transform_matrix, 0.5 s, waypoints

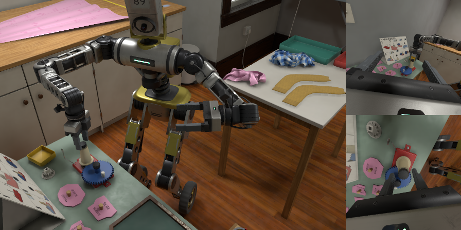R 474 -88 136, 0 0 -100, -99 -16 0, 46. L 455 310 359, 36 -93 -7, -93 -35 -9, 110. Base. Camera 1176 589 931, -74 -31 -59, -39 92 0
right matrix: 0.161 -0.987 -0.003 0.474 -0.987 -0.161 -0.002 -0.088 0.001 0.003 -1.000 0.136; gripper: 0.046
left matrix: -0.059 -0.931 0.361 0.455 -0.098 -0.354 -0.930 0.310 0.993 -0.090 -0.070 0.359; gripper: 0.110
base: 0.000 0.000 0.000

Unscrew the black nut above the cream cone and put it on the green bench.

right matrix: 0.161 -0.987 -0.001 0.474 -0.987 -0.161 -0.002 -0.088 0.001 0.002 -1.000 0.130; gripper: 0.006
left matrix: -0.059 -0.931 0.361 0.454 -0.098 -0.354 -0.930 0.311 0.993 -0.091 -0.070 0.359
